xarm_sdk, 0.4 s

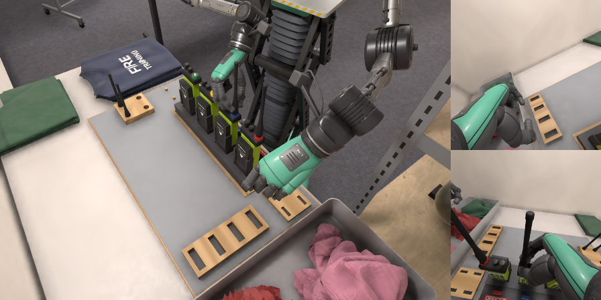R 414 90 227, 18 47 -86, 90 -44 -5, 11, tips 15 33 124, 23 59 125, 7 59 125, -10 43 56, -22 42 51. L 585 294 272, -7 -26 -96, -96 27 0, 18, tips 17 -24 107, 17 -70 108, 6 -43 74, -10 -40 66, -22 -39 60. Base. Camera 888 441 786, -48 -39 -79, -63 78 0
right.set_servo_cartesian([414.1, 89.7, 227.2, -176.5, -30.2, 62.0])
right.set_gripper_position(94)
right.move_thumb(15.1, 33.4, 123.8)
right.move_index(23.1, 58.8, 125.3)
right.move_middle(6.9, 59.4, 125.3)
right.move_ring(-10.4, 43.2, 55.6)
right.move_little(-22.1, 42.0, 50.8)
left.set_servo_cartesian([584.7, 293.8, 271.5, -179.8, -15.5, -105.5])
left.set_gripper_position(160)
left.move_thumb(17.1, -23.7, 106.5)
left.move_index(16.8, -70.2, 107.6)
left.move_middle(6.1, -43.4, 74.3)
left.move_ring(-9.9, -40.3, 65.7)
left.move_little(-21.5, -38.9, 59.7)
base.move(0.0, 0.0, 0.0)

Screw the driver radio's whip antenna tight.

right.set_servo_cartesian([412.1, 91.5, 228.8, -176.4, -30.2, 37.6])
right.set_gripper_position(0)
right.move_thumb(19.7, 53.5, 116.7)
right.move_index(21.9, 48.2, 121.3)
right.move_middle(5.9, 48.6, 120.0)
right.move_ring(-10.6, 43.5, 55.5)
right.move_little(-21.6, 41.9, 50.7)
left.set_servo_cartesian([584.5, 293.9, 271.4, -179.8, -15.5, -105.5])
left.set_gripper_position(163)
left.move_thumb(16.7, -22.9, 106.5)
left.move_index(16.6, -70.3, 107.4)
left.move_middle(6.1, -43.4, 74.4)
left.move_ring(-9.9, -40.3, 65.3)
left.move_little(-21.3, -39.4, 59.2)
base.move(-0.1, 0.0, 0.0)
